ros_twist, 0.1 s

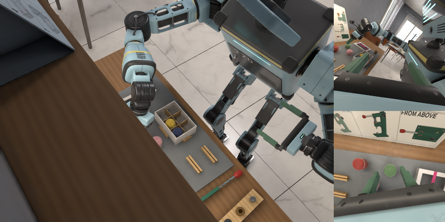R 635 -144 87, 34 7 -94, 19 -98 -1, 58. L 354 220 310, -1 -100 -7, -94 -2 34, 110. Camera 1011 357 1232, -40 -36 -84, -70 71 3

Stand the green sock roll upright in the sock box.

right_twist: {linear: {x: 0.008, y: 0.003, z: -0.080}, angular: {x: 0.00, y: 0.00, z: 0.00}}
right_gripper: {position: 0.058}
left_twist: {linear: {x: 0.000, y: 0.000, z: 0.000}, angular: {x: 0.00, y: 0.00, z: 0.00}}
left_gripper: {position: 0.110}
